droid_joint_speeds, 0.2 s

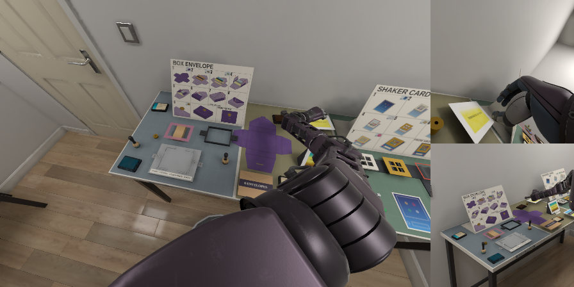R joints 6 59 -19 59 -21 -74 114, 316 -719 106, -7 -70 -71, -7 -70 71, 18, tips 13 24 105, 18 54 105, 3 54 105, -10 55 102, -23 57 92. Torso joints 798. Base. Head -29 57. Camera 111 -37 646, 47 -26 -84, -48 -88 0

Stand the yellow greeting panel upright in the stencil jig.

[0.00, 0.01, -0.03, 0.01, 0.02, -0.01, 0.02, 0.78, 0.000, 0.000, 0.000, 0.000, 0.000, 0.000, 0.000, 0.000, 0.000, 0.000, 0.000, 0.000, 0.000, 0.000, 0.000, -0.091, 0.000, 0.000, 0.00, 0.00, 0.00]
